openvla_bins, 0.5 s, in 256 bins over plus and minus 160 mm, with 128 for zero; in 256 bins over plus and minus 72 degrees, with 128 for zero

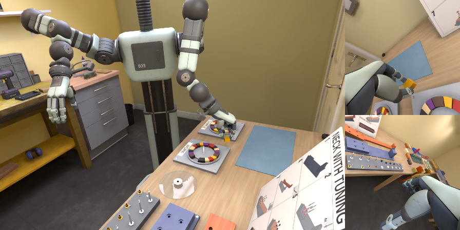R -331 -6 667, 9 90 43, 1 43 -90, 81, tips 13 -10 103, 18 89 104, 3 90 105, -11 90 102. L 205 81 787, 9 90 43, -99 4 12, 6, tips 13 -26 104, 13 -52 105, 6 -37 53, -8 -35 47. Base. Camera 526, -9 -90 -43

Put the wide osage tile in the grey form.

128 128 128 128 128 128 255 128 128 128 128 128 128 128 128 128 128 128 128 52 156 125 121 65 97 0 128 128 128 128 128 128 128 128 128 128 127 127 128 128 128
